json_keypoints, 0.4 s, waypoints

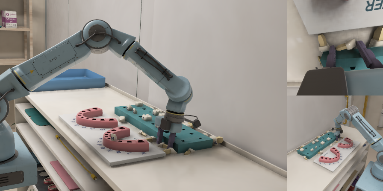R 597 -239 18, -13 -2 -99, -8 100 -1, 50. Base. Camera -87 -1200 471, 50 84 -23, 87 -50 6
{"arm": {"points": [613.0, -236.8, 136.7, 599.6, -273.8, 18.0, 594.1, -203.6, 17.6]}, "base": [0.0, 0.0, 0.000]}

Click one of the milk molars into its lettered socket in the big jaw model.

{"arm": {"points": [613.2, -237.4, 136.7, 598.8, -264.4, 17.8, 594.9, -213.1, 17.8]}, "base": [0.0, -0.7, 0.000]}
